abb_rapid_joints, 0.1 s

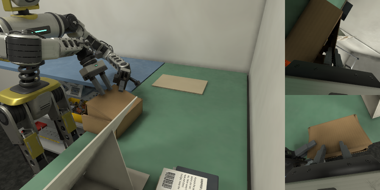R joints 91 7 -101 112 54 -90 -71, 408 39 135, 56 0 -83, 0 -100 0, 44. L joints 10 51 -33 108 126 -30 -155, 434 111 105, 43 -89 -16, 33 -1 95, 7. Torso joints 456. Base. Camera 920 -622 511, -41 80 -44, 89 46 0
T_ROB_R: MoveAbsJ [91.2,7.0,-101.2,112.5,54.0,-89.9,-71.4], vmax, fine, tool0;
T_ROB_R: g_MoveTo 44.3;
T_ROB_L: MoveAbsJ [10.1,51.3,-33.2,108.4,125.9,-29.5,-154.7], vmax, fine, tool0;
T_ROB_L: g_MoveTo 6.5;
Set_torso [456.2];
Set_base [0.0,0.0,0.0];

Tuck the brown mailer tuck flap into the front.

T_ROB_R: MoveAbsJ [91.0,7.1,-101.2,112.7,54.0,-89.8,-71.2], vmax, fine, tool0;
T_ROB_L: MoveAbsJ [9.7,51.3,-32.8,108.7,126.3,-29.7,-154.9], vmax, fine, tool0;
T_ROB_L: g_MoveTo 0.0;
Set_base [0.2,0.0,0.0];
